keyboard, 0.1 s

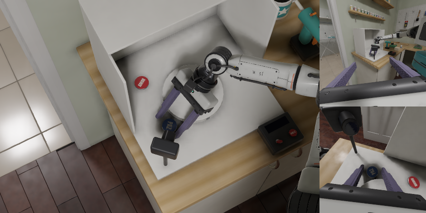R -6 1424 542, -51 77 -39, -61 0 80, 68. L -170 1230 45, 32 18 93, 94 -15 -30, 128. Camera 2315, -2 92 39, 100 2 0

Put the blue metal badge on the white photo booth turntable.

R> x40
